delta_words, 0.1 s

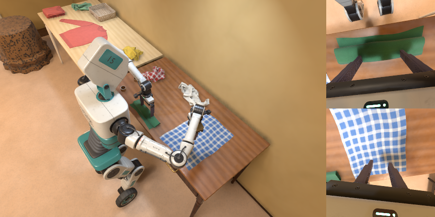R 231 1186 768, 0 100 0, 33 0 -94, 50. L -81 1297 1067, 0 100 0, -59 0 80, 128. Base. Camera 2118, 3 77 64, 100 -3 0

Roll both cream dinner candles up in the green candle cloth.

L down 1 B500500500
